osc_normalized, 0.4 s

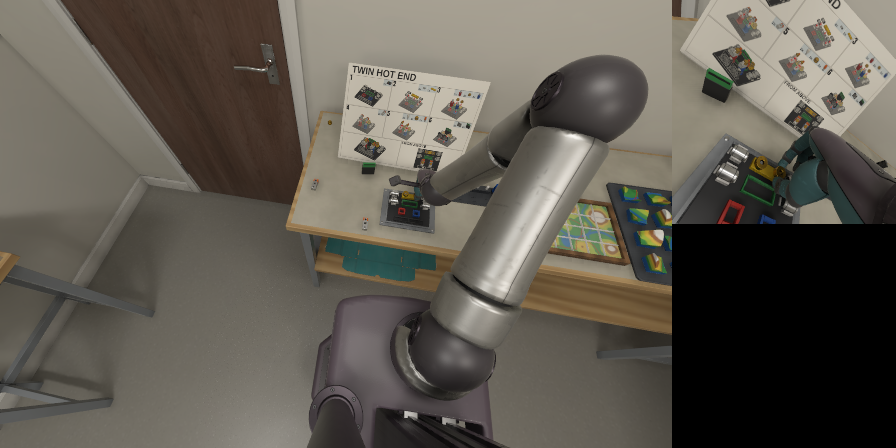R 542 -24 42, 5 -1 -100, 99 -11 5, 4, tips 14 33 124, 16 61 126, 6 44 74, -10 40 65, -21 40 59. Base. Camera 6 162 791, 46 7 -88, 14 -99 0

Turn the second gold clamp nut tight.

[0.000, 0.000, 0.000, 0.000, 0.000, 0.000, 0.76, -0.032, -0.051, 0.007, 0.019, 0.049, 0.006, 0.000, 0.000, 0.000, 0.000, 0.000, 0.000, 0.000, 0.000, 0.000, 0.000, 0.000, 0.000]
